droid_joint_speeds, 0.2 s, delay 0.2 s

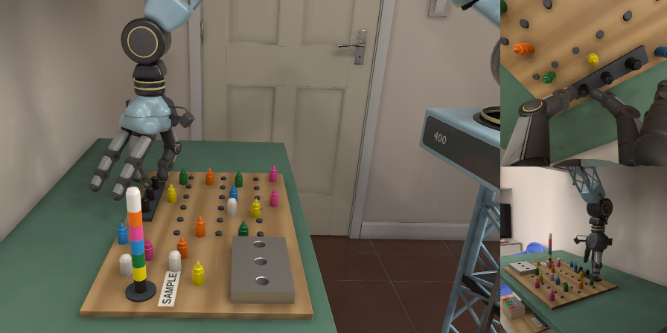R joints 32 43 13 100 -14 38 -56, 695 -254 50, 1 1 -100, 71 71 1, 23, tips 0 -24 175, 30 125 157, 0 21 178, -30 125 157. Torso joints 506. Camera 679 599 425, -20 -90 -39, -98 21 3

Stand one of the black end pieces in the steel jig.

[0.00, 0.00, 0.00, 0.00, 0.00, 0.00, 0.00, 0.93, 0.000, 0.010, 0.000, 0.000, 0.000, 0.000, 0.000, -0.012, 0.000, 0.000, 0.000, 0.000, 0.000]
